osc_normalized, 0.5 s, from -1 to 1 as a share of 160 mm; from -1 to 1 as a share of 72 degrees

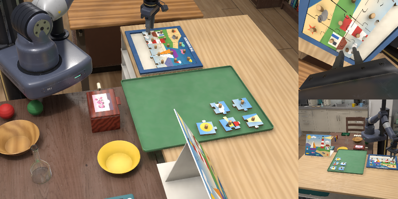R 18 594 56, 0 0 -100, 39 -92 0, 30. Base. Camera 1191 -486 1011, -55 51 -66, 66 75 3

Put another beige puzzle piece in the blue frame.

[0.630, -0.261, 0.102, 0.002, 0.000, -0.038, 0.46, 0.000, 0.000, 0.000]
